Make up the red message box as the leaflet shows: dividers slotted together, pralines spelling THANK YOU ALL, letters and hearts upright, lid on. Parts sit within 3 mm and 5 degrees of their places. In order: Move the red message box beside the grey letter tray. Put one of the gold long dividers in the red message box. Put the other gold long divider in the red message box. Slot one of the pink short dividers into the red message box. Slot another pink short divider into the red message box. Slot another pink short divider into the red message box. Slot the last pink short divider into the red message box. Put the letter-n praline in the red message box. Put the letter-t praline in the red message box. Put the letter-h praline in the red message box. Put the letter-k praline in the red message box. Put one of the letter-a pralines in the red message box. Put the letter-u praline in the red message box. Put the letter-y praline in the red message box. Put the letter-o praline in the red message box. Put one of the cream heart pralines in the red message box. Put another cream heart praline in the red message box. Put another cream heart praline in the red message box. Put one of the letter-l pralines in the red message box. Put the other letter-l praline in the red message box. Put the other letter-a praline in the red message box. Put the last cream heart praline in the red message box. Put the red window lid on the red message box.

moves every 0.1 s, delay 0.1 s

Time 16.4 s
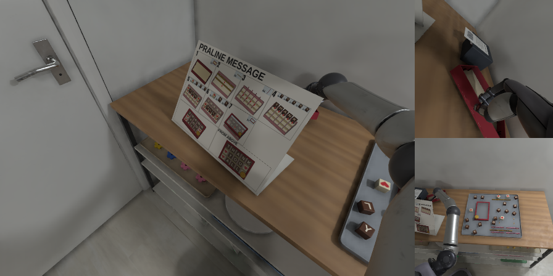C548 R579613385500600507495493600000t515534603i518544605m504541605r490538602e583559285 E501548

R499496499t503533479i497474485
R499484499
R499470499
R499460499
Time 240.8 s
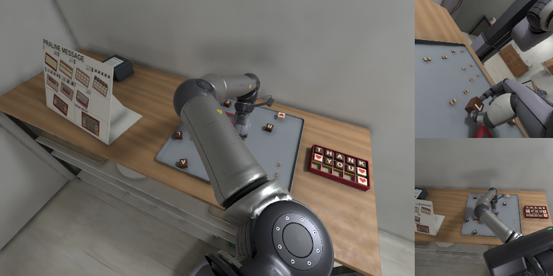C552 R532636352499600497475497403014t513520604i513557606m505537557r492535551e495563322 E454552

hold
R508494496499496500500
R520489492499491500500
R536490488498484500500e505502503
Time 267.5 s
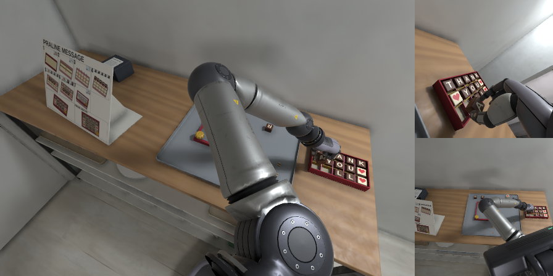C552 R598634334520598496596480480014t512521605i513557605m506537557r491535551e504558325 E454552

R515509493500513498500
R509509495500508499500
R504507497500504500500
R502504498500502500500
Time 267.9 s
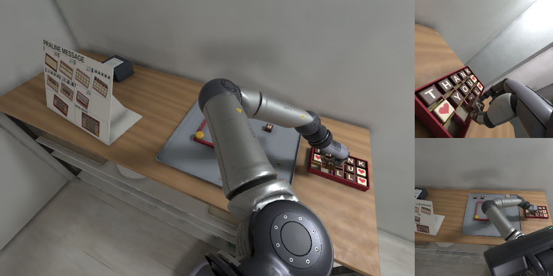C552 R605637331521597491590478462014t512521605i513557605m506537557r491535551e508567327 E454552

hold
hold
hold
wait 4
R500504500500501500500
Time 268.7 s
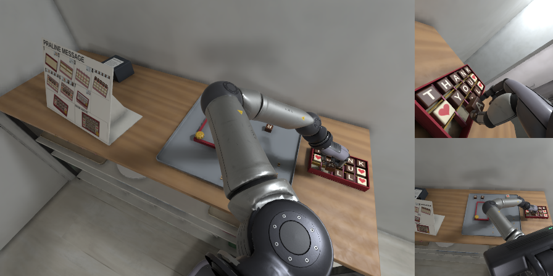C552 R605639331521597491589478460014t512521605i513557605m506537557r491535551e509569327 E454552

R500509500
R500515500
R500518499
R499515499
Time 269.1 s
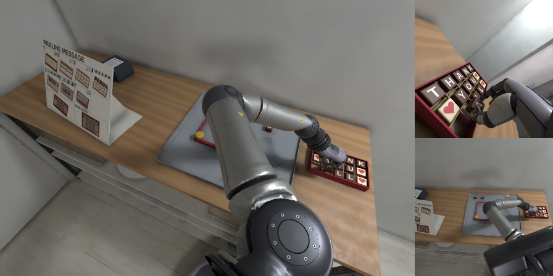C552 R606643331520597490589477460014t512521605i513557605m506537557r491535551e509571328 E454552

R499510499
hold
R500502499
hold
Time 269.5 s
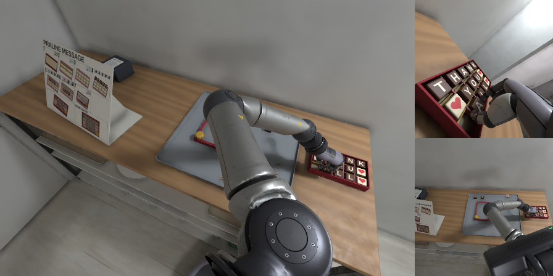C552 R605646331520597491589477460014t512521605i513557605m506537557r491535551e510574328 E454552

Rt501505499
hold
hold
R499499500t501502500i500497500
Rt499500500i500499500
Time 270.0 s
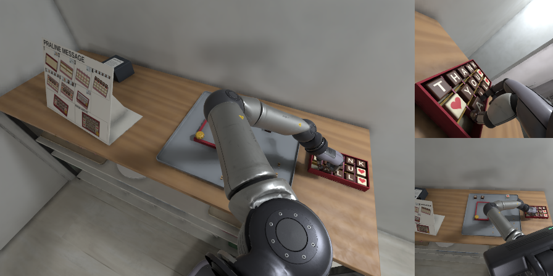C552 R606646331520597491589478460014t513521604i513557606m506537557r491535551e510574328 E454552

Rt500498500i500501500
R500498499t500497500i500503500
R500494499t500496500i500504500
R500488499t500492500i500508500m500500501r500500501
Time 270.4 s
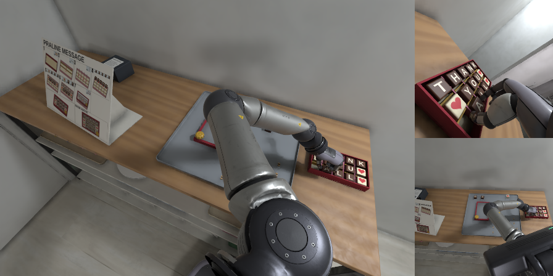C552 R605646331520597491589478460017t512519604i513560606m506537557r491535551e510574328 E454552

R499480500m500499503r500499503
R498476502501498500500m500499504r500499504
R496481507501494501500m500500504
R494490514501489501500
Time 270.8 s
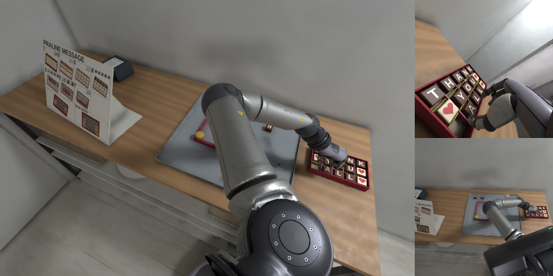C552 R605639332520598492589478461027t512512604i513567606m506536560r491534554e509570327 E454552

R490496524500481502500r500500501
R487499534500474502500
R484499541501469503500
R483499544501467504500
